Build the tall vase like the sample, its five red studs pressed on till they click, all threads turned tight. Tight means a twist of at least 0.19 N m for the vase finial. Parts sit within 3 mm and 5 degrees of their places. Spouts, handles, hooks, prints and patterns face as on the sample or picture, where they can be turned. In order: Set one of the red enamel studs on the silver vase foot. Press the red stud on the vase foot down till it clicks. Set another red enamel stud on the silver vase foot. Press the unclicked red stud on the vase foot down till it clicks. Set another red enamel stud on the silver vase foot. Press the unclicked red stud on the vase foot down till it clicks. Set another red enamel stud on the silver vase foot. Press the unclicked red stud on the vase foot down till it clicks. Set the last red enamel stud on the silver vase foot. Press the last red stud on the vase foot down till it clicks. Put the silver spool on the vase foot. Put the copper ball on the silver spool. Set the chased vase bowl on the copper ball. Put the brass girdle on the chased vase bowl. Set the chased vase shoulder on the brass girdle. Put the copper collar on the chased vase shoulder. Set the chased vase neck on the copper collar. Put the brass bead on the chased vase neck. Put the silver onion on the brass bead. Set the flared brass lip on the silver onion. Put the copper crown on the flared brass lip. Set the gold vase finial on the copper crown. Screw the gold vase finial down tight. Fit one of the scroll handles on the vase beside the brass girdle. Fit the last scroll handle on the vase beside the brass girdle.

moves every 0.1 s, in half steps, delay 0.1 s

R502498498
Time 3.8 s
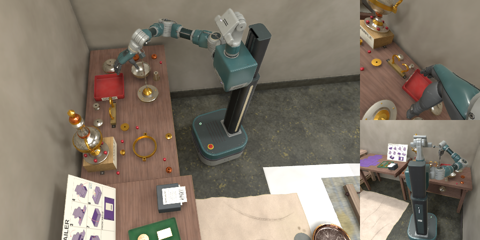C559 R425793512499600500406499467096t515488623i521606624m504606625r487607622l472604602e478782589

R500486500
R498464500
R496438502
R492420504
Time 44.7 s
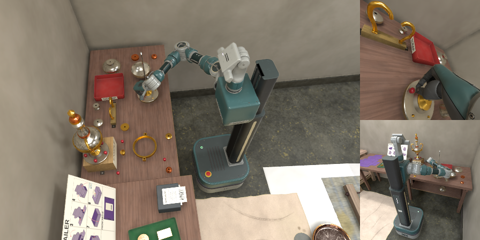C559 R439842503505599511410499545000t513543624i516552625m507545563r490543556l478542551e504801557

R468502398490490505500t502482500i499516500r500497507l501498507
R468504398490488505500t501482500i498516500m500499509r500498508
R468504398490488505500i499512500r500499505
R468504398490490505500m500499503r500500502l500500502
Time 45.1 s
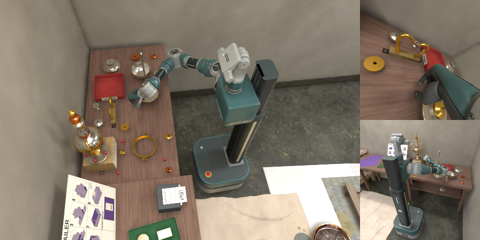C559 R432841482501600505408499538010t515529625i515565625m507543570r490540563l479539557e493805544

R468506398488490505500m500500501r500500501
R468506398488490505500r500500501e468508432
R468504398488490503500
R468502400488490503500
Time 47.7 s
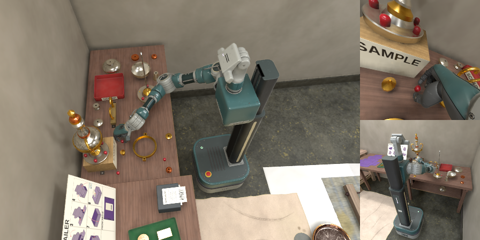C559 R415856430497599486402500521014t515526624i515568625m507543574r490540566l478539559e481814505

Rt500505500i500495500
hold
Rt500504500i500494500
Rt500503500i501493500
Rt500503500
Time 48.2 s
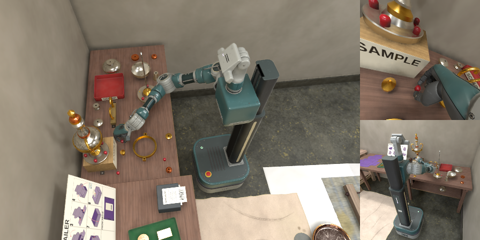C559 R415855430496599486402499521007t515531624i515564626m507543574r490540566l478539559e481814505

Rt500503500i501492499
Rt500503499i500494498r500500499
Rt501508498i501490497m500500498r500500498l501500498
Rt501513495i502487495m500500497r500500497
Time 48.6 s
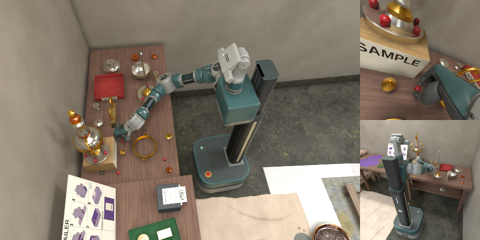C559 R415855430496599486402499521006t515532625i515561626m507543574r490540566l478539559e481814505

Rm500500497r500500497l501501497
Rt501514496i502487496m500500497r500500497
Rm500500497r500500497l501500498
Rm500500497r500500497l500500498
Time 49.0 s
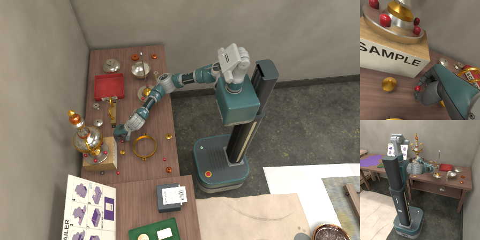C559 R415856430497599486402499521004t515532624i516560626m507543571r490540562l479540556e481814505

hold
R502498500t501513496m500500497r500500497l500500498
R502478502
R506454508m500500497r500501497l500501498
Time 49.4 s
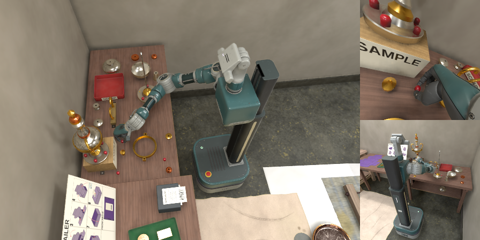C559 R415854430497599486402500521004t515533624i515560626m507544567r490540559l479540553e481814506

R520442529
R535450556m500500497e506484564
R547466577m500501498r499501499l500501499e517490585
R553480587500502500500e528496590
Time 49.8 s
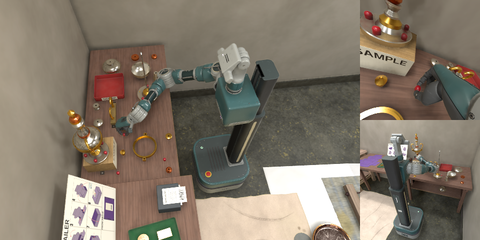C559 R421844441496599486402499521004t515533624i515560626m507544564r490541557l478541552e482811518

R559490589500504500500e536500590
R565492584502508500500t502513496m500501499r500502499e539498586
R569496582502512498500e543496580
R571500580500516498500e547496573
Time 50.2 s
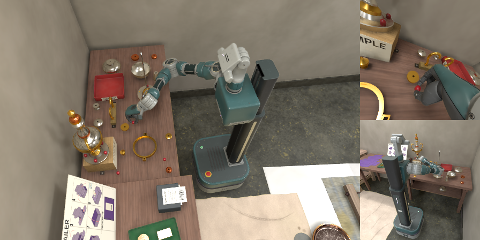C559 R434843459495599487404499527005t515533624i515560626m507545563r490543556l478542551e491811536

R575504578500522500500e548498569
R577506575500526500500e548496563
R575508576502528498500
R571508578502528498500
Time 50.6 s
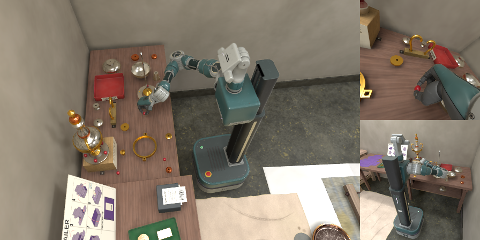C559 R450844476493599487410499543005t515533624i515560626m507545563r490543556l478542551e501810550

R563504584500526500500
R552500591500524500500
R536494598500522498500
R518488601502518498500
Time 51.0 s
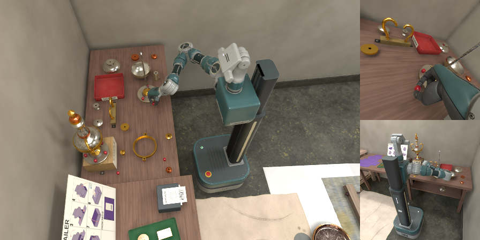C559 R460844496491599488419500559005t515533624i515560626m507545563r490543556l478542551e515803564

R504484604502514500500
R498484600500512500500
R495492590500510500500
R495504574500508500500
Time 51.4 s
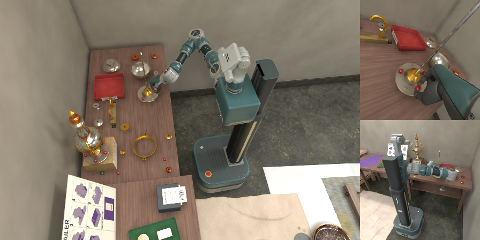C559 R460842517490599489425500566005t515533624i515560626m507545563r490543556l478542551e530786575

R497522544
R499534518502502500500
R502526502
hold
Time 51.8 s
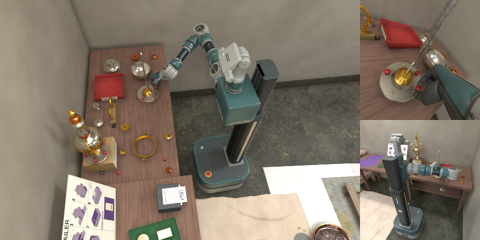C559 R460847523490599490426500567005t515533624i515560626m507545563r490543556l478542551e533784576

hold
hold
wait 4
R500508498
R500516496498500502500
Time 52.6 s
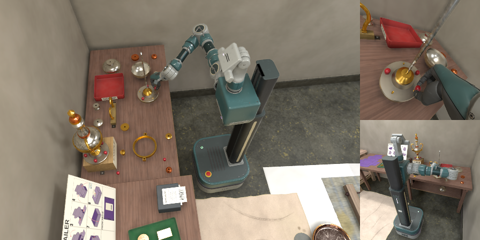C559 R460847523490599490426500567005t515533624i515560626m507545563r490543556l478542551e533784576

R502518496
R502514498t501510497i502490497
Rt500503499i500497499
Rt500499500i500501500
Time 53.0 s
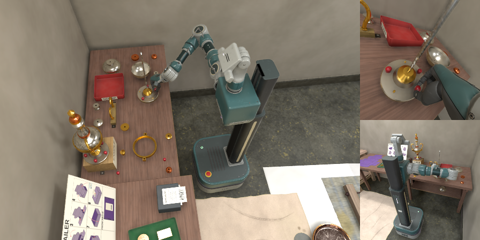C559 R459851523490599489426500567006t515532624i516560626m507545563r490543556l478542551e533785576

Rt500499500i500502500
Rt500499500i500502500
Rt500498500i499502500
Rt500496500i499505500m500500502r500499501l500499501
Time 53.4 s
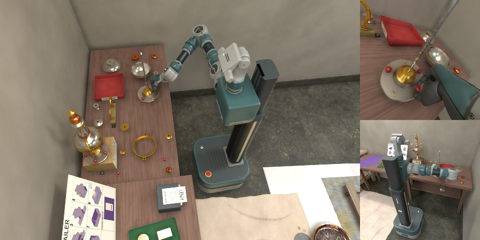C559 R459851523490599489426500567009t515530624i516562626m507545563r490543556l478542551e533785576

Rt500496500m500501504r500499502l500499504
Rt500498500m500499505r500498506l500499503
Ri500500499m499498507r500499504l501499505
R502496498t500501500m499499504r500497504l501499504
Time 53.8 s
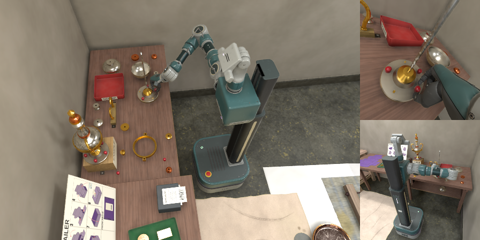C559 R459851523490599489426500567014t515527624i515567626m507544568r490541561l478540555e533785576

R504484498m499501504r500498503l501499504
R504470500m500500502r500499503
R502476500m500500502
Rm500500502r500500502l500500501
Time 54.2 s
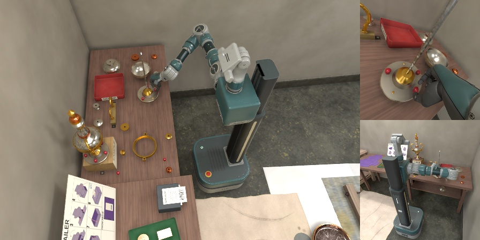C559 R460847523490599489426500567013t515527624i515566625m506544572r490539564l479539559e533783576

Rm500500502r500501502
Rt500503500i500499500m500500502
Rt500505500i500496500
Rt500505500
Rt500504500i501496500
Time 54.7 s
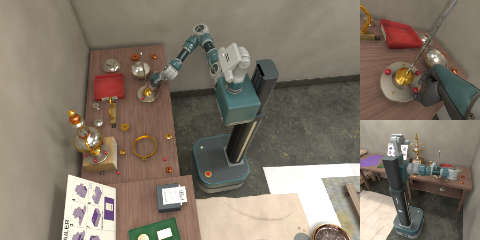C559 R459847523490599489426500567009t515531624i515565625m506544574r490540566l479539560e533783576

Rt500504500i501496500
Rt500504500
Rt500504500i500496500
Rt500504500i500496500
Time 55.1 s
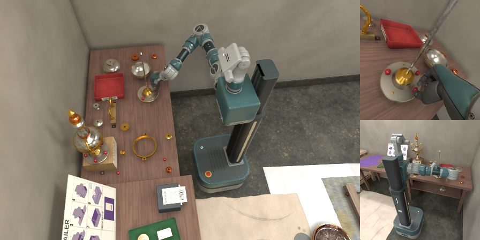C559 R459847523490599489426500567003t515535624i516561625m506544574r490540566l479539560e533783576

Rt500504500i500496500
Rt499505500i500496500
Rt499505500i500496500
Rt500504500i501496500
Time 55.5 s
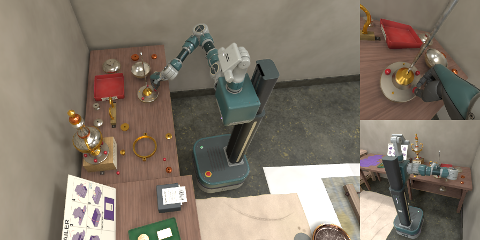C559 R459847523490599489426500567000t515540625i516556625m506544574r490540566l479539560e533783576

Ri500495500
Rt501505498i501496498
Rt501506498i501495498m500500497r500500497l500500498
Ri501495498
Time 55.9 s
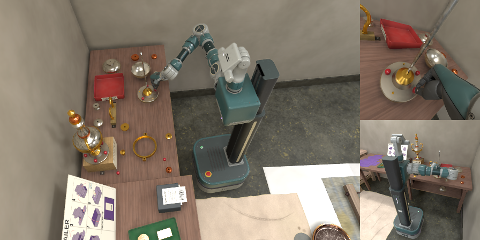C559 R459847523490599489426500567000t515542625i516553626m506544574r490540566l479539559e533783576

Rm500500497r500500497l501500497
Rm500500497r500501498
R502508498r500501498l501501498
R504516498i500496499m500500498
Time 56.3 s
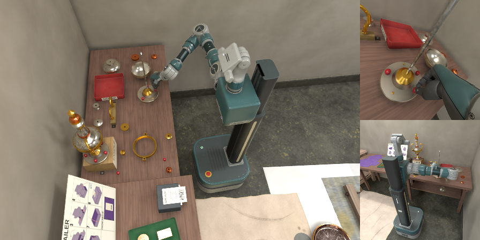C559 R459848523490599489426500567000t515542625i517553626m506544569r490541562l479539556e533784576

R504522500r500500499l500501499
R502528500t501508498i501493498
R502536502t501509497i502492497
R502542502i501492497
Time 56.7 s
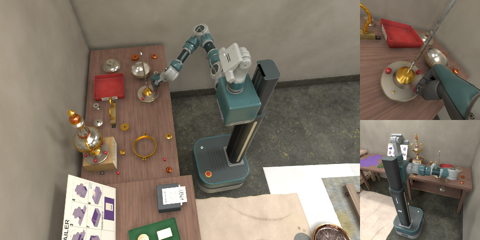C559 R460849523488599489426498567000t515542625i516553626m506544569r490541561l479540555e533784576

R502544502
hold
hold
hold
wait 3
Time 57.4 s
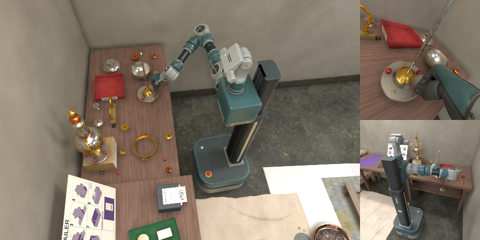C559 R460849523487599489426498567000t515541625i516553626m506544569r490541561l479540555e533784576

R502516502
R502490498502500494500
R505460480500492498500
R509440453500482502500i501493498
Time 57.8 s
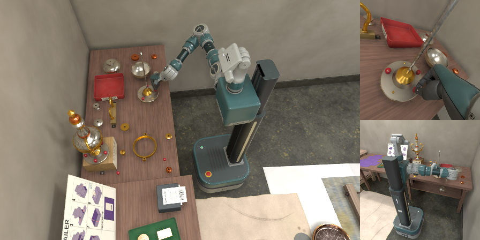C559 R460846522490599488425501566000t515542624i516553625m506544569r490541561l479540555e533783576

R513456421498470504500t500502499i500499499m500500501r500500501l500499501
R514486397496462504500t500490500i499509500m500500504r500500502l500500502e469528490
R515502389494458502500t500482500i499516500m500500505l500500502
R515502387494456502500t500483500i499515500m500499504r500500502l500500502
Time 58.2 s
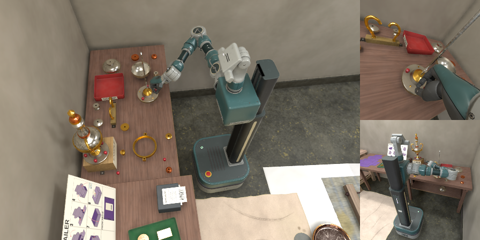C559 R462840505491598484412499548000t515539624i516557625m506544571r490541562l479540557e529787575

R515504387494456502500m500500502r500500502l500500502
R515504387494456502500m500500501
R515504389492456502500r500500502l500500501
R515504389492456502500l500499501
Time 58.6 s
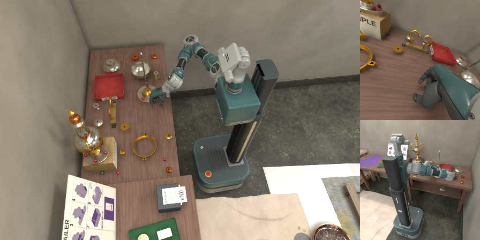C559 R465841478496597477401499513017t515524624i515569625m506544574r490541565l478540559e516801566

R513504389494458500500
R513502387494458500500e447538445
R515504387492456498500
R513504387492456498500
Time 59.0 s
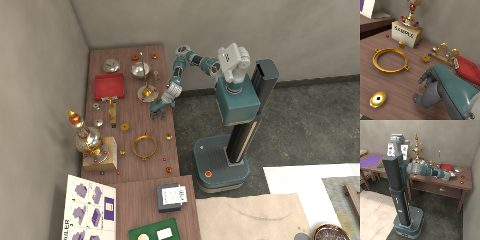C559 R469842454505596473402499481018t515524624i515569625m506544574r490541566l478539560e505810553

R513502387494456498500
R515502387494456498500
R513504387494458498500e453518427
R513504389494458498500e455512423
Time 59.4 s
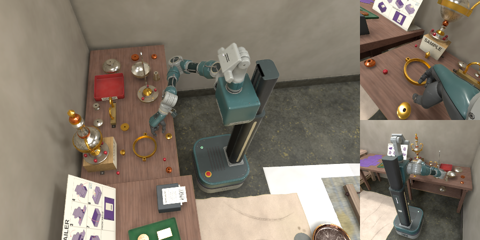C559 R472843430515595473413500451018t515524624i515569625m506544574r490541566l478539560e494816537

R512502393494460498500e461508422
R512502403494462496500
R509502425496472496500
R507502449496482498500
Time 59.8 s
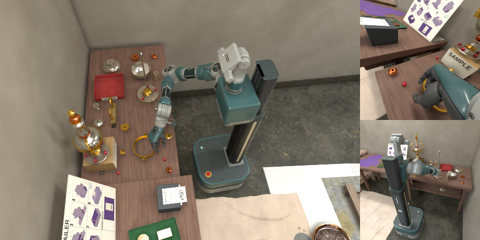C559 R474843410525594475430500429018t515524624i515569625m506544574r490541566l478539560e487817521

R504500474498490500500
hold
hold
R502500500
hold
